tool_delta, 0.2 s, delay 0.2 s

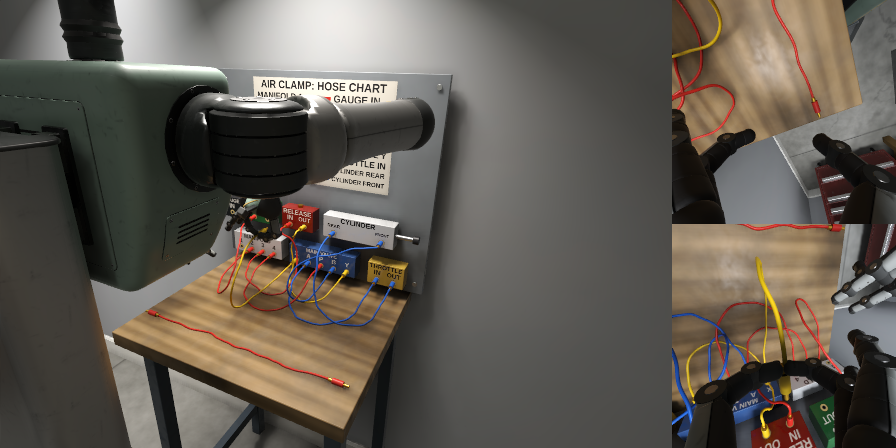R -198 402 900, -27 94 22, -86 -33 38, 0, tips 0 -10 127, 23 78 145, 0 7 130, -23 79 144. L -417 471 858, 2 100 4, -80 4 -60, 63, tips 0 41 138, 23 -103 129, 0 -39 140, -23 -103 129. Base. Camera 604, 1 37 93, 100 -3 0

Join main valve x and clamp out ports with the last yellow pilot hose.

R484579537500500500500t500519487i500500500m500471475r500500500 L494517504500501498499t500500500i500501500m500500500r500500500 B500500500
